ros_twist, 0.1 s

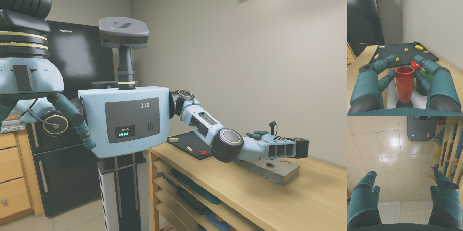R 382 -250 1219, 0 0 -100, 0 100 0, 112, tips 19 -66 131, 19 66 131, -19 66 131, -19 -66 131. L 211 568 1012, -98 15 -14, 16 99 -1, 34, tips 19 26 131, 19 -25 131, -19 -26 131, -19 26 131. Base. Camera 717 -216 1330, -82 52 -23, 54 84 -1

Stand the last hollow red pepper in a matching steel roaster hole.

right_twist: {linear: {x: 0.000, y: 0.000, z: 0.000}, angular: {x: 0.00, y: 0.00, z: 0.00}}
right_gripper: {position: 0.112}
right_thumb: {thumb_x: 0.000, thumb_y: 0.000, thumb_z: 0.000}
right_index: {index_x: 0.000, index_y: 0.000, index_z: 0.000}
right_middle: {middle_x: 0.000, middle_y: 0.000, middle_z: 0.000}
right_ring: {ring_x: 0.000, ring_y: 0.000, ring_z: 0.000}
left_twist: {linear: {x: 0.021, y: 0.000, z: -0.056}, angular: {x: 0.00, y: 0.00, z: 0.00}}
left_gripper: {position: 0.035}
left_thumb: {thumb_x: 0.000, thumb_y: 0.000, thumb_z: 0.000}
left_index: {index_x: 0.000, index_y: 0.000, index_z: 0.000}
left_middle: {middle_x: 0.000, middle_y: 0.000, middle_z: 0.000}
left_ring: {ring_x: 0.000, ring_y: 0.000, ring_z: 0.000}
cmd_vel: {linear: {x: 0.000, y: 0.000}, angular: {z: 0.00}}
